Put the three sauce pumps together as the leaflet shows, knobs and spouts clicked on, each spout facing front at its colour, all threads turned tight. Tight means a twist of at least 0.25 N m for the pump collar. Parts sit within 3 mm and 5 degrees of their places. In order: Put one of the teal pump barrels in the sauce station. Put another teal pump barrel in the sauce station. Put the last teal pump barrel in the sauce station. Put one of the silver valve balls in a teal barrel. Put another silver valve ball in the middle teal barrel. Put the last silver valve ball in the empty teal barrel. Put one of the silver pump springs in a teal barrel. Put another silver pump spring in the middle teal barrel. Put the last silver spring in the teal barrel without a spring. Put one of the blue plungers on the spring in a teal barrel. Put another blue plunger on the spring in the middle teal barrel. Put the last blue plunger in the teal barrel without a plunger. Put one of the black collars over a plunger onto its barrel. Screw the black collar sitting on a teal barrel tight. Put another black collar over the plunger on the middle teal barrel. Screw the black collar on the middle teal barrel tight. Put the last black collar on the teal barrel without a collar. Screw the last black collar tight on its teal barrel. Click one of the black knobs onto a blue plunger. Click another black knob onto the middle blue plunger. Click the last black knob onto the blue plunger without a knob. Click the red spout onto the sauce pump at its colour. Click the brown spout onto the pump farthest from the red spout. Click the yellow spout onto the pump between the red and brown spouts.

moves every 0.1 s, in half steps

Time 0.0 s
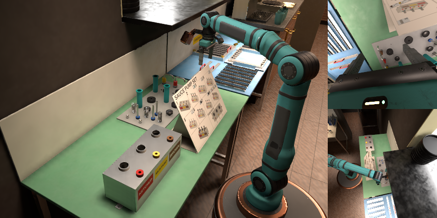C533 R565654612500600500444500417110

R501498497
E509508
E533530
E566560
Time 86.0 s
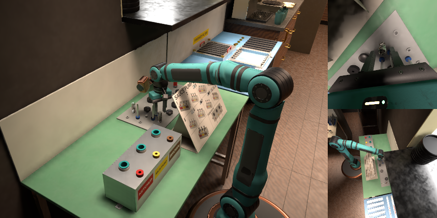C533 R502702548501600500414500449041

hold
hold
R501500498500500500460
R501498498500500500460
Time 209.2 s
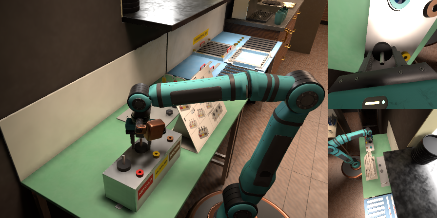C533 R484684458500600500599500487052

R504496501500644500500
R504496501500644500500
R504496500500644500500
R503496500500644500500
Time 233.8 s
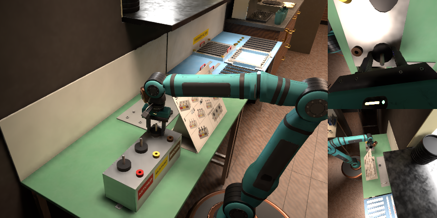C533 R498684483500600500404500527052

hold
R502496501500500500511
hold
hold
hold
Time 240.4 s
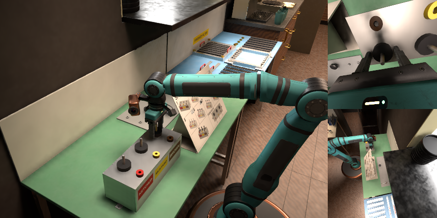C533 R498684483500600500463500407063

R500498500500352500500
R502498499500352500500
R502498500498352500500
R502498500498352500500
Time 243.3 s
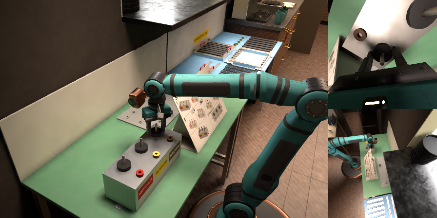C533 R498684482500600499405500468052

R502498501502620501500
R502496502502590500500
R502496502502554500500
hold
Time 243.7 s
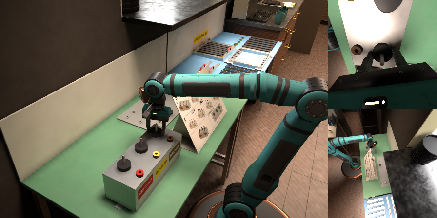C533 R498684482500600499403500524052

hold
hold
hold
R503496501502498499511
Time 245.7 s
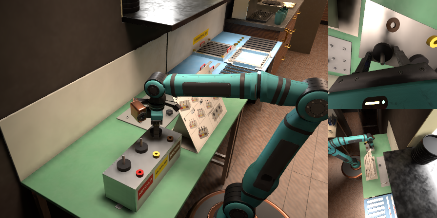C533 R498684483500600501514501401063

R500498500500352500500
R502498499501354498500
R503498499499370497500
R503498500498392499500
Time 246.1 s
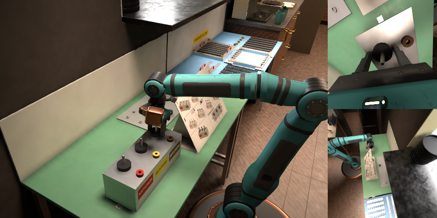C533 R498684483500600500580500440063

R501498499499430499500
R502498499
R502498499500486500500
R502500499500496500460
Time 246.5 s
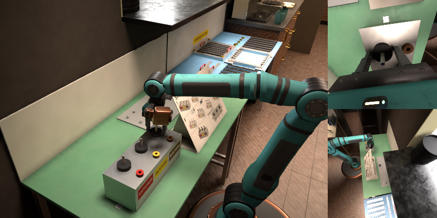C533 R498684483500600500592500460063

R502498499500500500460
R502498499500500500460
R502498499500500500490
R502498499500504500490
R502498499500528500490
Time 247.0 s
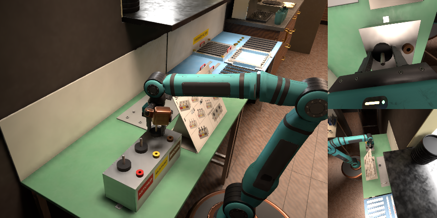C533 R498684483500600500591500460053

R502498499500558500500
R502498499500594500500
R502498499500622500500
R502498499500638500500
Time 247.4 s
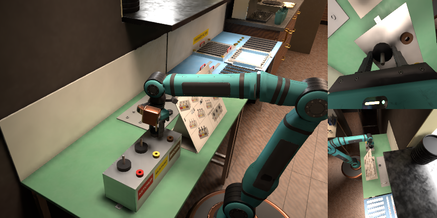C533 R498684483500600500558500419053

R501498498500644500500
R501498498500646500500
R502498501500648500500
R502498500500648500500
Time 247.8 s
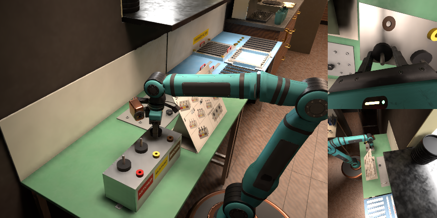C533 R498684483500600500480500402053

R502498500500650500500
R500498500500648500500
R501498502500648500500
R501496501500648500500
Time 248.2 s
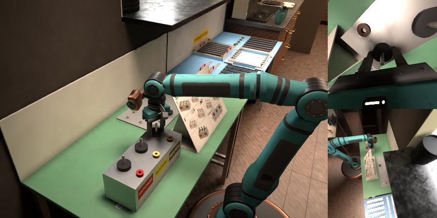C533 R498684483500600499414500449053

R502496501502646501500
R502496501502630501500
R502496500502608500500
R502496502502572500500
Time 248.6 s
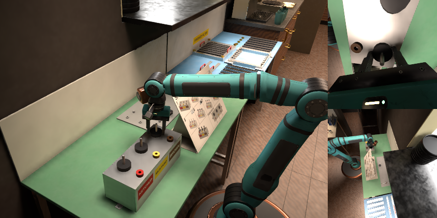C533 R498684483500600499401500516053

hold
R502496501
hold
hold
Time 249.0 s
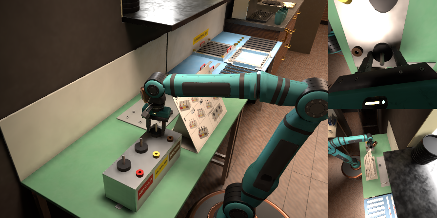C533 R498684483500600500404500527053

hold
R503496501502500499511
hold
hold
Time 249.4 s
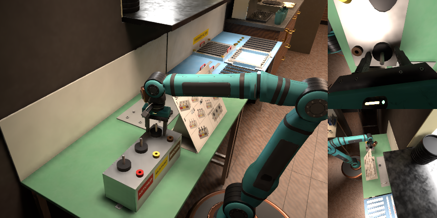C533 R498684483500600500404500528064

R502498499500498500500
R502498499500484500500
R502498499500458500500
R502498499500424500500
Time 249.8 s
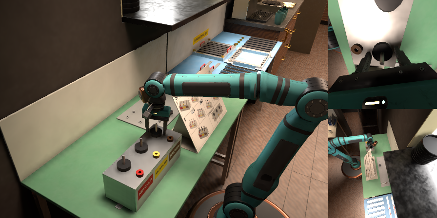C533 R498684483500600500402500520064

R502498500500390500500
R502498500500368500500
R502498498500358500500
R502498499500354500500
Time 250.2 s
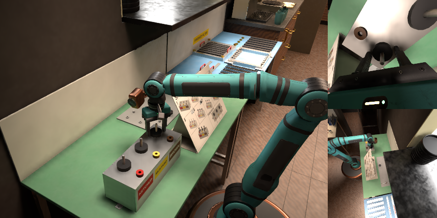C533 R498684483500600500411500455064

R503498499500352500500
R503498500499352502500
R502498499498352501500
R500498500498352501500
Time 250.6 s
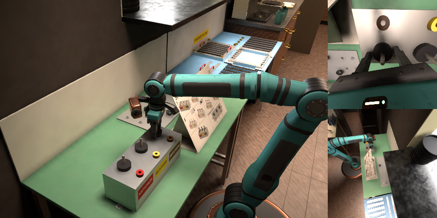C533 R498684483500600500483500401064

R500498500500352500500
R500498500500352500500
R502498498500352500500
R503498499501362498500
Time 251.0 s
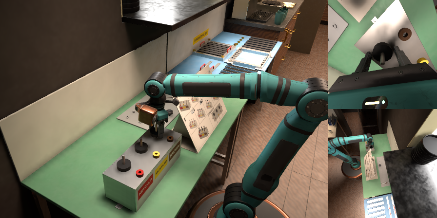C533 R498684483499600500561501421064

R503498499499378497500
R501498499499410499500
R500498500499448498500
R502498499500476500500
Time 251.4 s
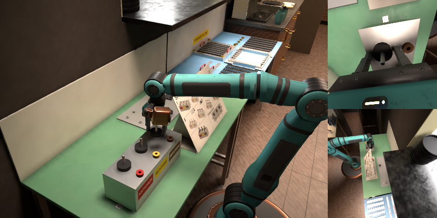C533 R498684483500600500591500458064

hold
R502498499500498500460
R502498499500500500460
R502498499500500500460
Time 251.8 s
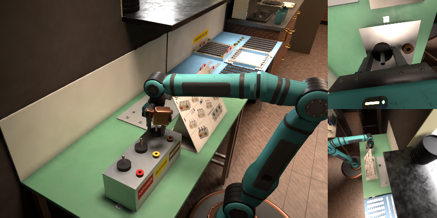C533 R498684483500600500592500460053

R502498499500500500490
R502498499500516500490
R502498499500542500490
R502498499500578500500
R502498499500608500500
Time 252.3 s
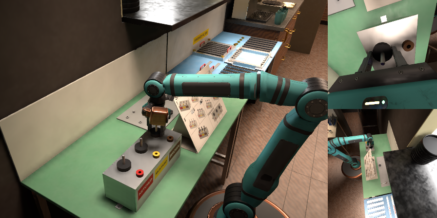C533 R498684483500600500582500443053

R502498499500630500500
R503498500500642500500
R503498500500646500500
R502498501500648500500
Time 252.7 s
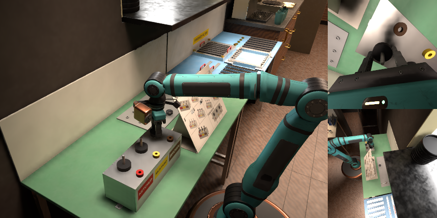C533 R498684483500600500521500402053

R502498500500648500500
R502498500500648500500
R502498500500648500500
R502498499500650500500
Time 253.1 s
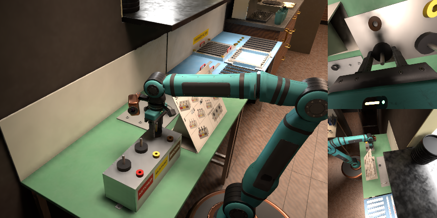C533 R498684483500600500442500418053

R503498500500650500500
R501498501500648500500
R502498501500638500500
R502498501500620500500
